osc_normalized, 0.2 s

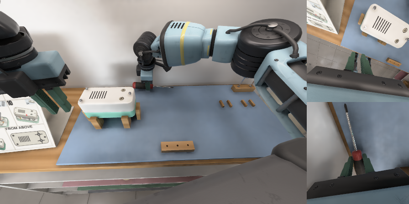R 636 -112 47, 18 -4 -98, -95 27 -18, 29. L 421 148 209, 0 0 -100, -3 -100 0, 18. Base. Head -15 48. Camera 192 -20 425, 65 -17 -74, -26 -97 0

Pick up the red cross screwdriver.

[-0.056, 0.020, 0.211, 0.052, 0.014, 0.029, 0.63, 0.000, 0.000, 0.000, 0.000, 0.000, 0.000, 0.68, 0.000, 0.000, 0.000, 0.000, 0.000]
